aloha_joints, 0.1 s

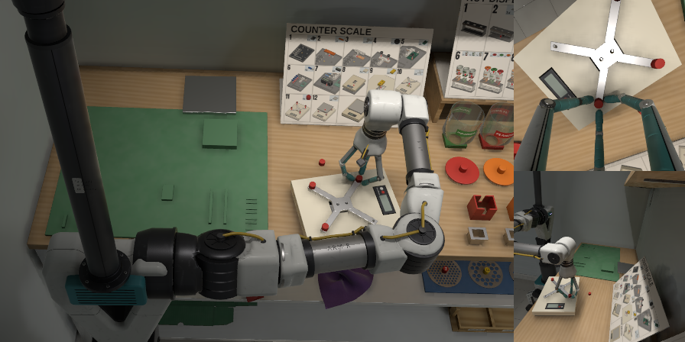R joints 73 87 -64 84 -92 90 142, 475 -577 847, 2 -1 -100, 82 57 1, 25, tips 0 -19 199, 16 9 199, -16 9 199. Torso joints 257. Base. Camera -463 -222 2161, 59 -5 -81, -2 -100 5
[1.273, 1.511, -1.125, 1.466, -1.611, 1.570, 2.487, 0.14, 0.000, -0.019, 0.199, 0.016, 0.009, 0.199, -0.016, 0.009, 0.199, 0.257, 0.000, 0.000, 0.000]

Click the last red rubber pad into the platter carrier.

[1.277, 1.511, -1.122, 1.466, -1.611, 1.576, 2.486, 0.16, 0.000, -0.021, 0.200, 0.018, 0.010, 0.200, -0.018, 0.010, 0.200, 0.257, 0.000, 0.000, 0.000]
